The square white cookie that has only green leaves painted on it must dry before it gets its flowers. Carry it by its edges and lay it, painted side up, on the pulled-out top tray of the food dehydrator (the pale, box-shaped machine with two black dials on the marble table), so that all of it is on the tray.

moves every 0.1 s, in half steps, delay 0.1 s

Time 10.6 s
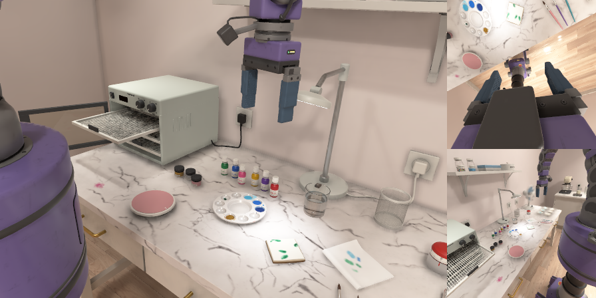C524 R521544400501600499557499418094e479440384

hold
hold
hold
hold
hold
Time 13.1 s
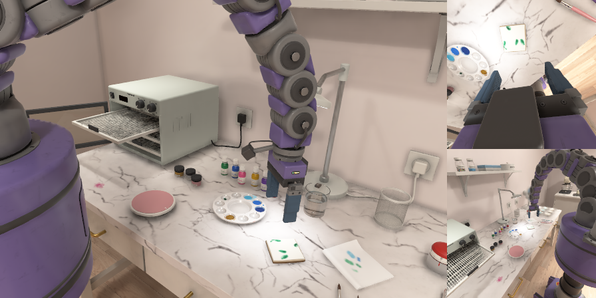C524 R538608411499600499523499403094e508490402

R529596518501512499500
R526584515
R523566513
R516544509
R512524508501502496500
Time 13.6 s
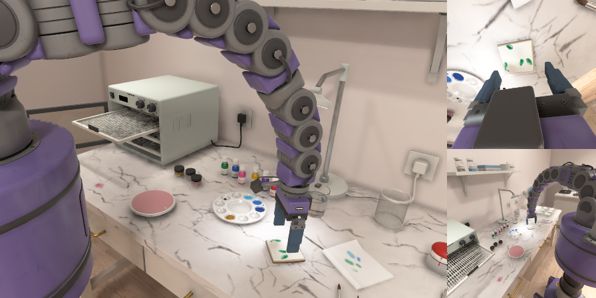C524 R544631415499600500516500401094e515515403

R503512503
hold
hold
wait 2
R497496500
R496494502
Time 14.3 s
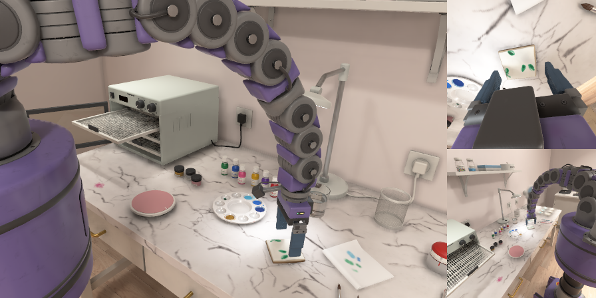C524 R546634416500600500515500401094e516520403

hold
R496496502
hold
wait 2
R497500500
R497506500
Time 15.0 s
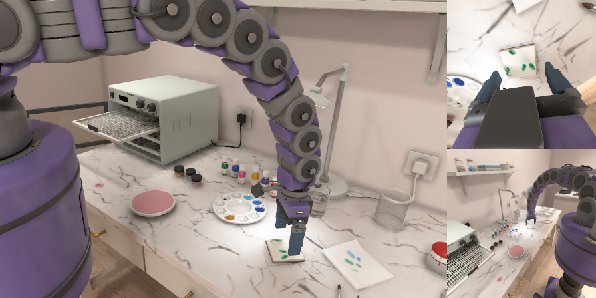C524 R545633416500600500515500401094e516519403

R496508502
R496508502
R497506503500502500500
R497506503
R499506501
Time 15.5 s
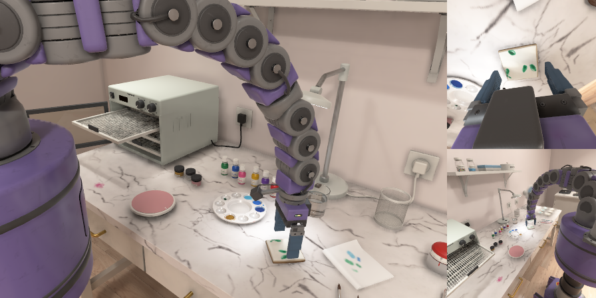C524 R545636417500600500515500401094e516522404

R499508501
R499508501500502500500
R499508501
R499506501
R499508501
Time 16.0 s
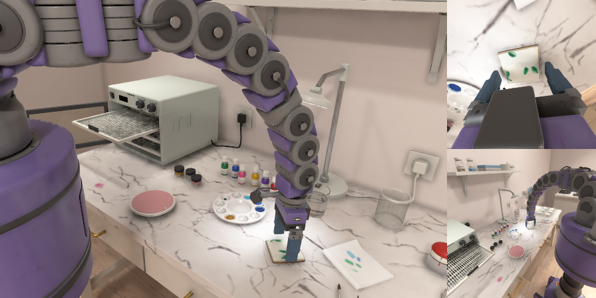C524 R545639417500600500513500401094e516525404

R499508501
R497508500
R496508499
R496510499
hold
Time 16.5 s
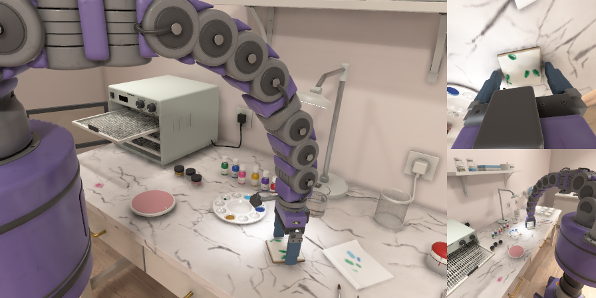C524 R545642417500600500513500401094e516527404

hold
hold
R499498499500500500496
hold
R497498500501500499496
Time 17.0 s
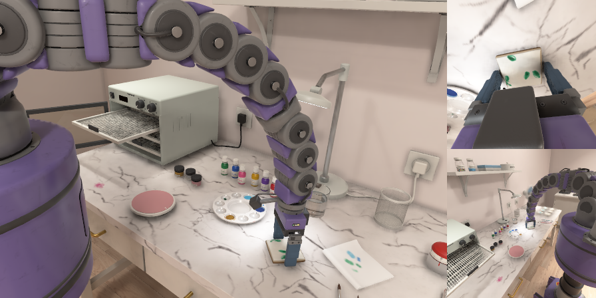C524 R545643417500600500513500401090e516529404

R497496500501500499496
R497496500500500500496
R500496500500500500496
R500498500500500500496
R497498500500500500496
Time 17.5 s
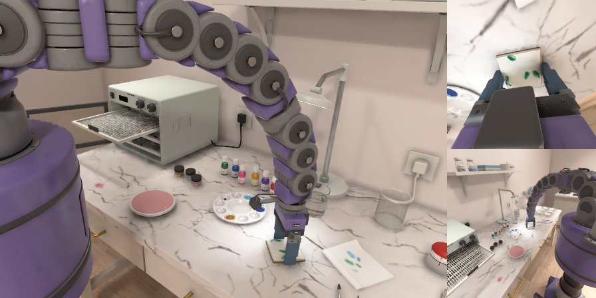C524 R545643417500600500513500401082e516528404

hold
R497498500500500500496
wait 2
R499484499
R497468500
R489448506
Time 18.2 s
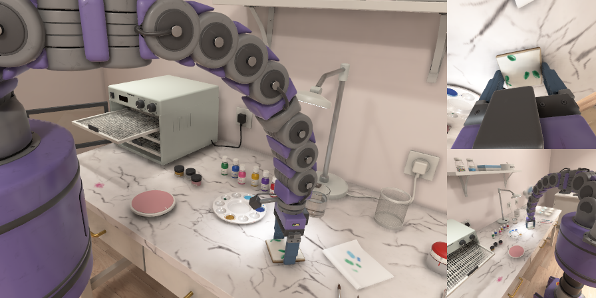C524 R545642417500600500513500401081e516528404

R478432513500498500500
R458424527500492500500
R436428539499486501500
R422438552499484501500
R416452556500484500500
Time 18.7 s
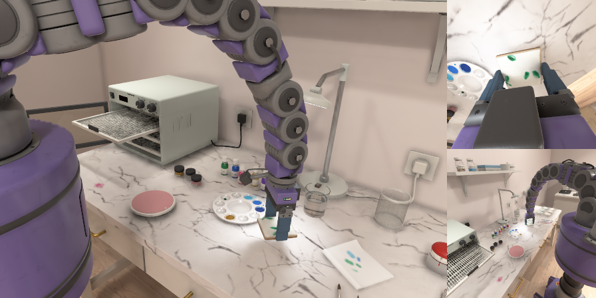C524 R536626422500600500518500402081e510510410

R410460557499482501500
R409464558499482501500
R410466559500484500500
R409468558500484500500
R408466555501482501500
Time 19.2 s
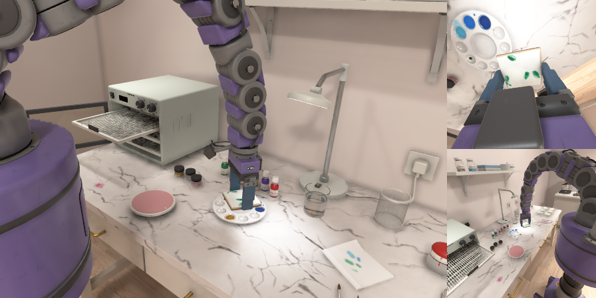C524 R513616438501600500533500406081e492497427

R410466557501482501500
R411468555499484501500
R413466556500484500500
R411466555501482501500
R410466554500484503500
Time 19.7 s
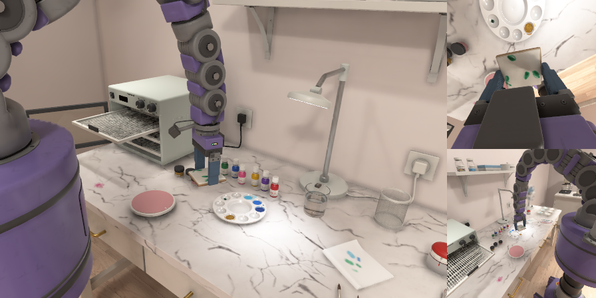C524 R489607453501600500547500412081e472487442

R411466555499484501500
R414466555500484500500
R413466556501484501500
R413468556501482501500
R413470556501482501500
